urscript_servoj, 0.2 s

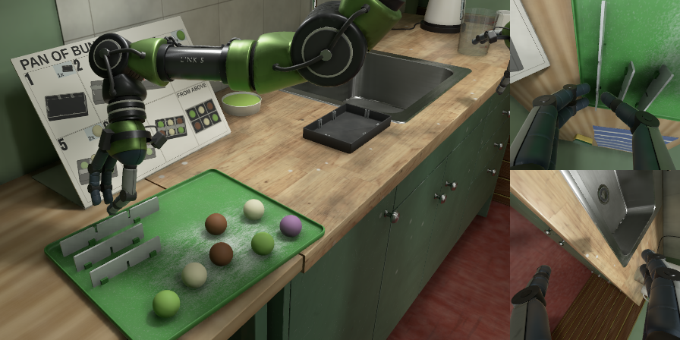R joints 11 -5 113 0 -109 -1, 508 -298 128, 63 -11 -77, 76 -13 64, 126, tips 0 -75 146, 12 74 147, -12 74 147. L joints 50 29 58 -32 -106 -28, 381 709 71, 3 37 -93, -95 -28 -14, 15, tips 0 17 145, 12 -15 147, -12 -15 147. Torso joints 818. Base. Camera -366 783 540, 78 -37 -50, -43 -90 -1
servoj([0.1834, -0.0816, 1.9749, -0.0008, -1.8940, -0.0095]) # right
rq_move(0) # right
set_thumb([0.000, -0.075, 0.146]) # right
set_index([0.012, 0.074, 0.147]) # right
set_middle([-0.012, 0.074, 0.147]) # right
servoj([0.8669, 0.5105, 1.0196, -0.5646, -1.8421, -0.4940]) # left
rq_move(224) # left
set_thumb([0.000, 0.017, 0.145]) # left
set_index([0.012, -0.015, 0.147]) # left
set_middle([-0.012, -0.015, 0.147]) # left
set_torso([0.818])
set_base([0.000, 0.000, 0.0000])

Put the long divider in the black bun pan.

servoj([0.8646, 0.5383, 0.8693, -0.5476, -1.7392, -0.4248]) # left
rq_move(223) # left
set_index([0.012, -0.016, 0.146]) # left
set_middle([-0.012, -0.016, 0.146]) # left
set_base([0.000, 0.000, 0.0001])
